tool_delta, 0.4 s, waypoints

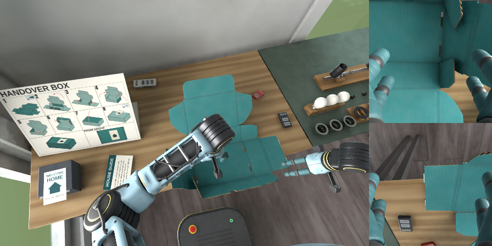R 443 716 168, -3 99 14, -98 0 -21, 112, tips 19 -66 131, 19 66 131, -19 66 131, -19 -66 131. L 84 660 180, 0 100 -1, -98 -1 -21, 92, tips 19 54 131, 19 -54 131, -19 -55 131, -19 55 131. Base. Camera 1607, 2 91 42, 100 -2 0

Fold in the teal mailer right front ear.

R500498500500501500500t500500500i500500500m500500500r500500500 L501443582501499500500t500500500i500500500m500500500r500500500 B500500500
